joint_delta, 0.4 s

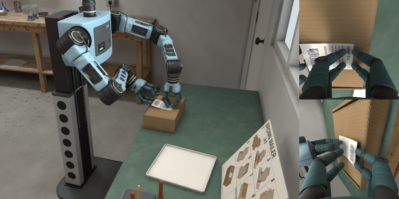R joints 42 8 -101 108 -12 -103 -80, 369 52 881, 80 -1 -60, -60 2 -80, 25, tips 19 -20 131, 19 21 131, -19 20 131, -19 -20 131. L joints 74 20 -98 82 77 -75 -116, 475 49 860, 0 0 -100, 100 -2 0, 12, tips 19 14 131, 19 -14 132, -19 -16 132, -19 13 132. Torso joints 754. Base. Camera 757 -1347 1619, -25 85 -46, 96 28 1

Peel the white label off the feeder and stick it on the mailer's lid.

R487503557533595484459499t500500500i500499500m500500500r500499500 L497498498494498503497498t500500501i500502499m500502500r500500499 B500500500
